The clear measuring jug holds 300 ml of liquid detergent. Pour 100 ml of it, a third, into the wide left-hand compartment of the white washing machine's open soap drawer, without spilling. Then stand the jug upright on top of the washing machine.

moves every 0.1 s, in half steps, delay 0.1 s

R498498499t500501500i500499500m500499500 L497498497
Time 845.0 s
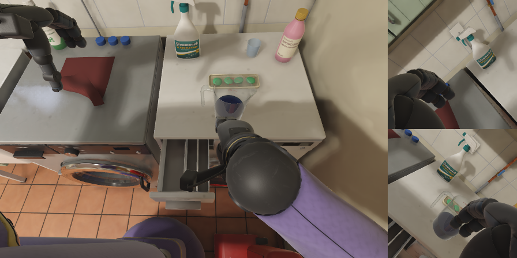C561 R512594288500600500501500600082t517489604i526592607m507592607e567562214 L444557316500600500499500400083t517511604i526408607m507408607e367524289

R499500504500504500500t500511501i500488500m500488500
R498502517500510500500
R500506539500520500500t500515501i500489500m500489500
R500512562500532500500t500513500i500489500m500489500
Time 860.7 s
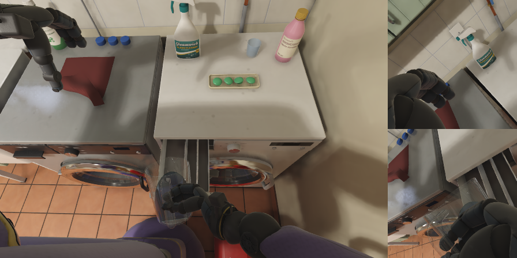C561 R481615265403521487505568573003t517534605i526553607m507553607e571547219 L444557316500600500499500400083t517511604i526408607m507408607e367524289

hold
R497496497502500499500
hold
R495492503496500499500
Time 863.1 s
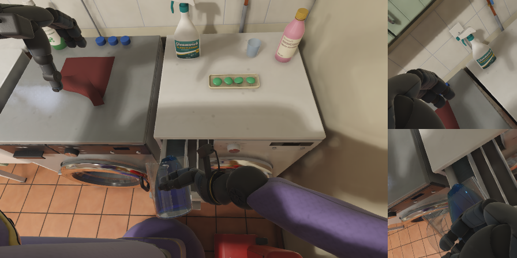C561 R479614275405523480510586551003t516534605i526553607m507553607e569549229 L444557316500600500499500400083t517511604i526408607m507408607e367524289

hold
hold
hold
hold
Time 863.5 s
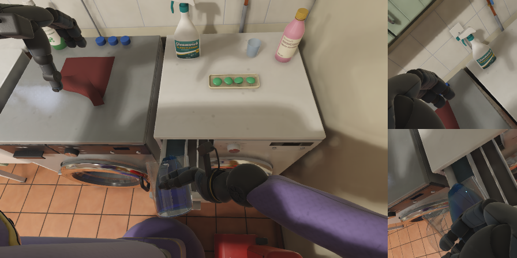C561 R479614276405523480510586550003t516534605i526553607m507553607e569549229 L444557316500600500499500400083t517511604i526408607m507408607e367524289

hold
R495496497
hold
Rt503526487m500486493
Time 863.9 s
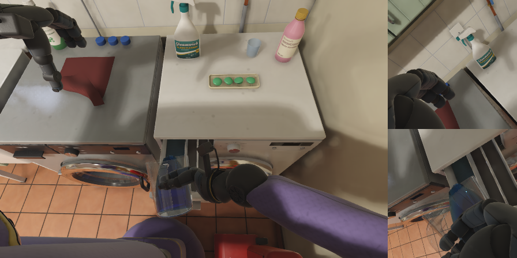C561 R478614276405523480510586550003t516534605i526553607m507553607e569549229 L444557316500600500499500400083t517511604i526408607m507408607e367524289

hold
hold
hold
hold
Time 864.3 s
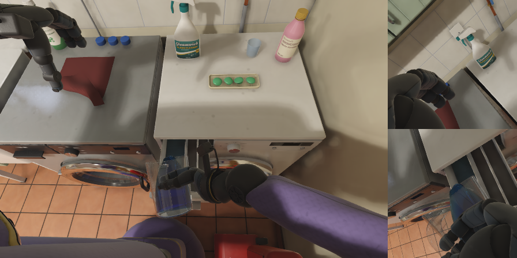C561 R478614276405523480510586550003t516534605i526553607m507553607e569550229 L444557316500600500499500400083t517511604i526408607m507408607e367524289

hold
hold
R498496501498500501500
R496496501496500499500
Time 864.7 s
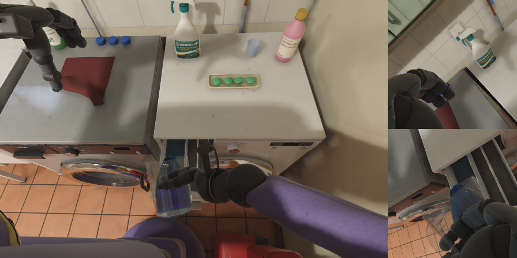C561 R478614276405523480510586550003t516534605i526553607m507553607e569550229 L444557316500600500499500400083t517511604i526408607m507408607e367524289

R495496503496500499500
R494496502496500499500
hold
R497494497
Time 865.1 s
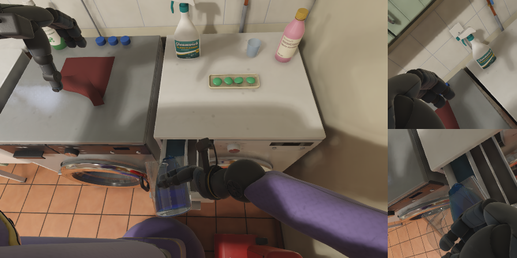C561 R478614277405522479510588547003t516534605i526553607m507553607e568550230 L444557316500600500499500400083t517511604i526408607m507408607e367524289

hold
hold
hold
hold
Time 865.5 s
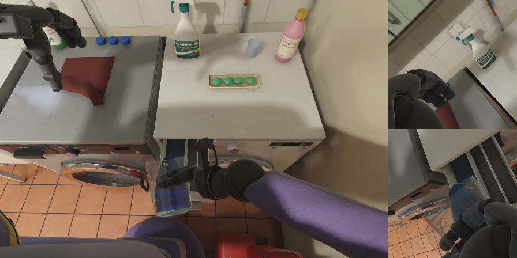C561 R478614277405522479510588547003t516534605i526553607m507553607e568550230 L444557316500600500499500400083t517511604i526408607m507408607e367524289

hold
hold
hold
hold
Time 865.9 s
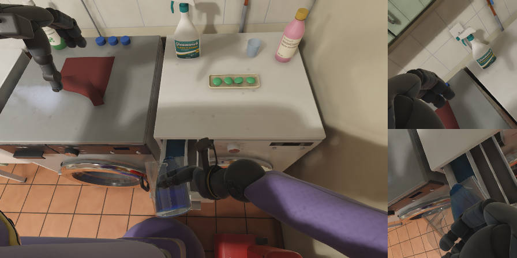C561 R478614277405522479510588547003t516534605i526553607m507553607e568550230 L444557316500600500499500400083t517511604i526408607m507408607e367524289

R499496496
R501496489504500501500
R502494483513500501500
R502494475521500503500
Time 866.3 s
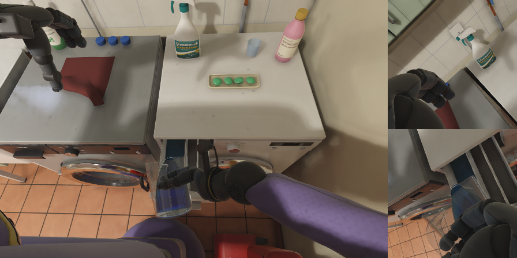C561 R478614276405522479510587549003t516534605i526553607m507553607e569550230 L444557316500600500499500400083t517511604i526408607m507408607e367524289

R502492468526500503500
R503496466530500504500
R502498468535502505500
R501496481532502504500
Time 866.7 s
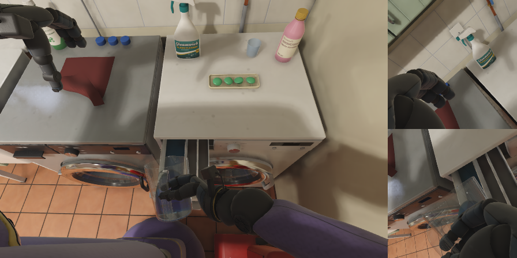C561 R480613270404523484508576565003t517534605i526553607m507553607e571547224 L444557316500600500499500400083t517511604i526408607m507408607e367524289

R500492494528502503500
R499492504527502501500
R500494508525504502500
R501494510523504502500
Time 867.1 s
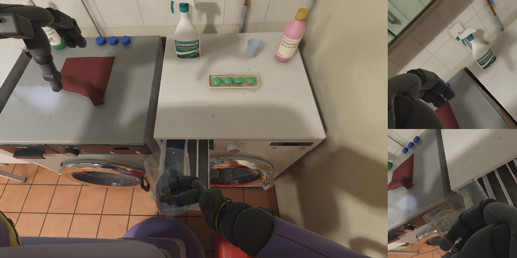C561 R480613269403524491507561579003t517534605i526553607m507553607e571549218 L444557316500600500499500400083t517511604i526408607m507408607e367524289

R501494512523504502500
R501494520527506501500
R503494528534508503500
R503496536538508502500
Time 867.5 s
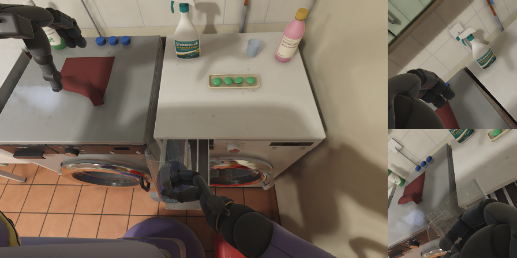C561 R481612274403523499510546588003t517534605i526553607m507553607e570556211 L444557316500600500499500400083t517511604i526408607m507408607e367524289

R504498545538508502500
R502502555537510500500e462568483
R503508567537512500500
R502512578533514501500
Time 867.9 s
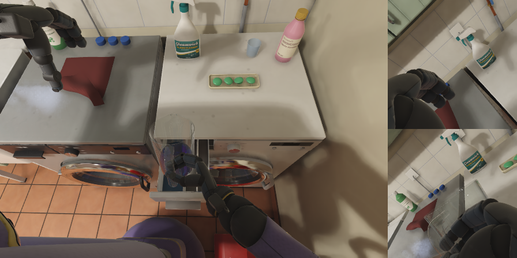C561 R482613285403520511516521597003t517534605i526553607m507553607e564568205 L444557316500600500499500400083t517511604i526408607m507408607e367524289

R501514589531514500500
R500518593527514499500
R500520593524514498500
R501522591520512499500
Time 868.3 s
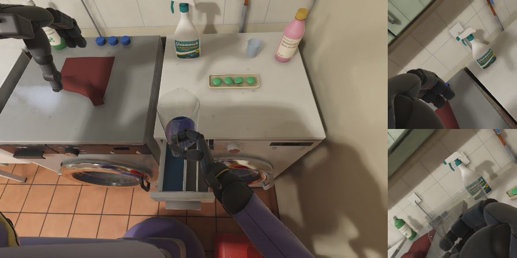C561 R483617305404516525525501597003t517534605i526553607m507553607e553583210 L444557316500600500499500400083t517511604i526408607m507408607e367524289

R501524589518512499500
R500530579512512499500
R498540563506510498500
R500538539500506500500
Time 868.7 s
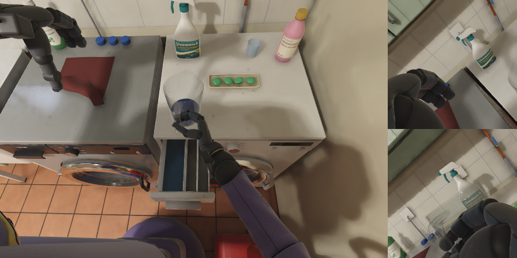C561 R483624324407513534533492594004t518533606i526553607m507553607e541592223 L444557316500600500499500400083t517511604i526408607m507408607e367524289

R500530515496502501500
R501520502496500501500
R499512498498500499500
R499506498
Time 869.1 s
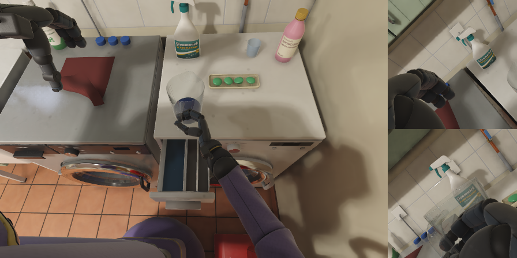C561 R483631327407513535534494594003t517534606i526552607m507552607e536594229 L444557316500600500499500400083t517511604i526408607m507408607e367524289

hold
hold
hold
hold
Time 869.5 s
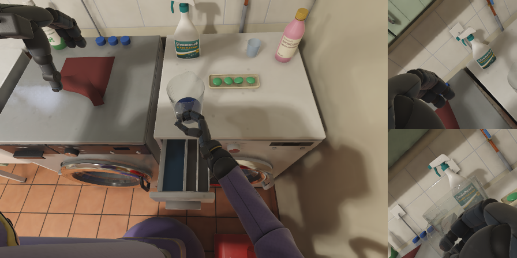C561 R483632327407514535534494594003t517534605i526552607m507552607e536594229 L444557316500600500499500400083t517511604i526408607m507408607e367524289

hold
Rt503526487m500486492
hold
hold
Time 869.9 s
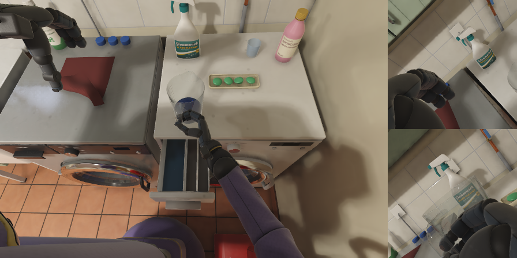C561 R483632327407514535535494594003t517533606i526552606m507552606e536594229 L444557316500600500499500400083t517511604i526408607m507408607e367524289

hold
hold
R499498496t502522490i500483491m500489494
R499502496t501509497i500493497m500496498
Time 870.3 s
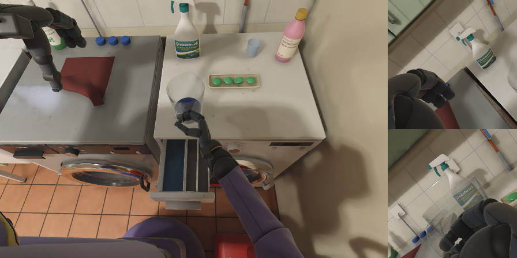C561 R483632327407514535534494594003t517533606i526552606m507552606e536594229 L444557316500600500499500400083t517511604i526408607m507408607e367524289

R499502496t500499500i500501500m500501500
R501498496t500497500i500503500m500503500
Rt500496500i500505500m500505500
R501498496t500483500i500515500m500514500
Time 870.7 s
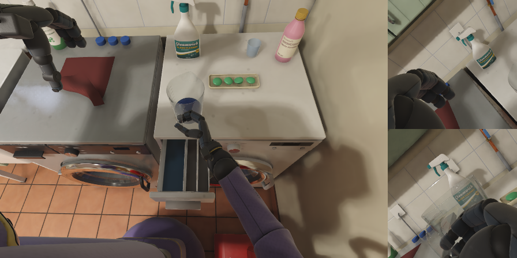C561 R484633327407514535535494594008t516530606i526555607m507555607e535594229 L444557316500600500499500400083t517511604i526408607m507408607e367524289

R498498494t501484499i500511500m500512500
R500496494t500488500i500506500m500506500
R507496494t500496500
R514496492498500501500
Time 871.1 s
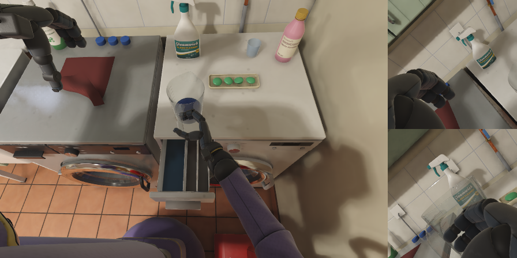C561 R484632326407514535535494594034t517516606i526566607m507566607e536594229 L444557316500600500499500400083t517511604i526408607m507408607e367524289

R527492485
R540488479
R548482471
R549476460498502501500
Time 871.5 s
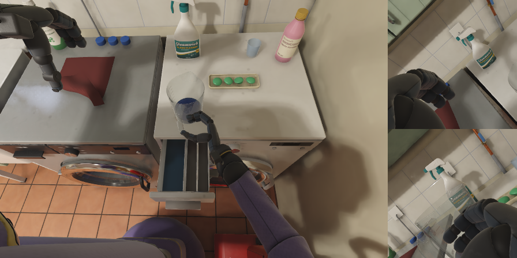C561 R491631323407514535535495594033t517516606i526565607m507565607e540592226 L444557316500600500499500400083t517511604i526408607m507408607e367524289

R543468453
R534462449
R524462452
R520468459
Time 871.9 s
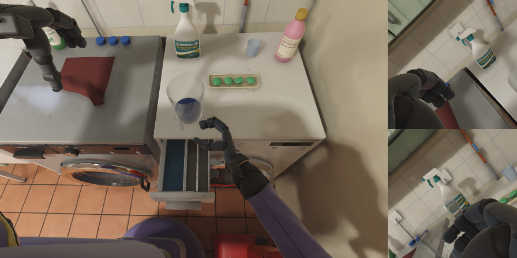C561 R500625314408514536536496593033t517516606i526565607m507565607e550586217 L444557316500600500499500400083t517511604i526408607m507408607e367524289

R515478471
R507484481
R501490489
hold
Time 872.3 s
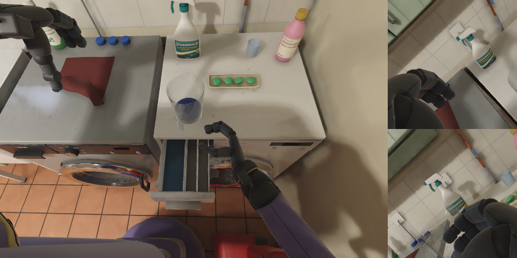C561 R503621308408514536536497593033t517516606i526565607m507565607e554582211 L444557316500600500499500400083t517511604i526408607m507408607e367524289

hold
hold
hold
hold
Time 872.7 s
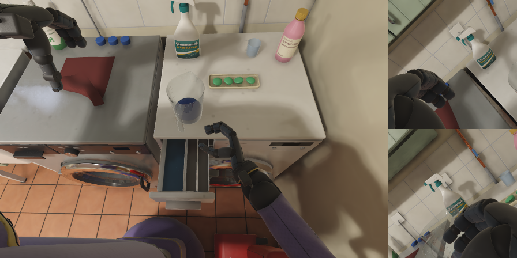C561 R504621308408514536535496593033t517516606i526565607m507565607e555582210 L444557316500600500499500400083t517511604i526408607m507408607e367524289

hold
hold
hold
hold
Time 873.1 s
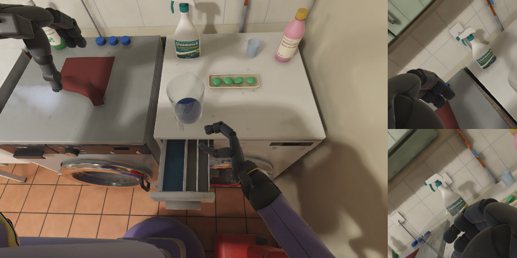C561 R503621308408514536535496593033t517516606i526565607m507565607e555582210 L444557316500600500499500400083t517511604i526408607m507408607e367524289

hold
hold
hold
hold
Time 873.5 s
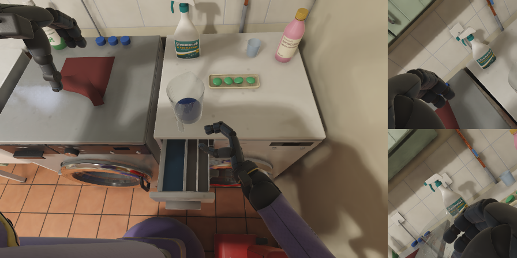C561 R503621308408514536535496593033t517516606i526565607m507565607e555582210 L444557316500600500499500400083t517511604i526408607m507408607e367524289

hold
hold
hold
hold
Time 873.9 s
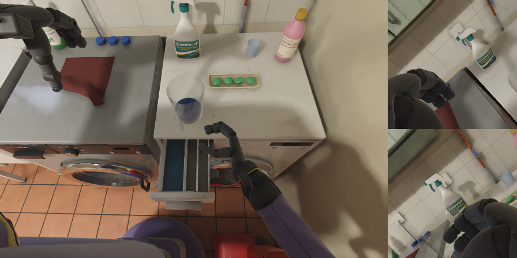C561 R503621308408514536535496593033t517516606i526565607m507565607e555582210 L444557316500600500499500400083t517511604i526408607m507408607e367524289

done
